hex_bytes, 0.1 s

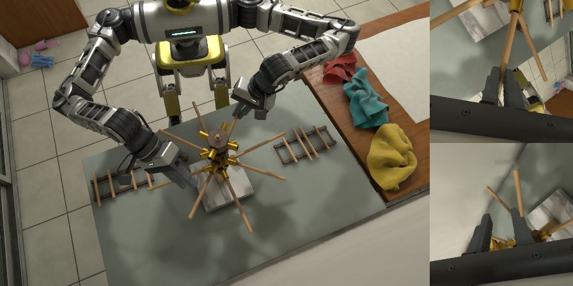R -95 671 199, 58 71 -40, -72 68 16, 30. L 41 740 435, -40 92 -3, -88 -37 30, 9. Base. Camera 1005, -4 91 42, 100 4 0

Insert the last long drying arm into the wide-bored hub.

800800800800800800BB281A7FF809800800800FFF800800800
